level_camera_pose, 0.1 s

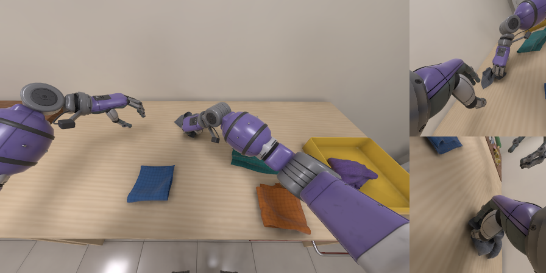R -52 468 448, 4 88 47, -100 0 9, 21, tips 15 30 124, 21 66 125, 4 66 125, -12 64 121. L -259 335 387, 26 94 23, -70 34 -63, 45, tips 15 -17 124, 21 -77 125, 4 -77 125, -13 -78 122. Base. Head 0 48. Camera 1291, 0 74 67, 100 0 0
R487617362504588547400500509021t500500500i500500500m500500500r500500500 L435584347526594523430534437045t500500500i500500500m500500500r500500500 B500500500 E500500

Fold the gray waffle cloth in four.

R487617362504588547400500509018t500503499i500498500m500499500r500497500 Lt500499500
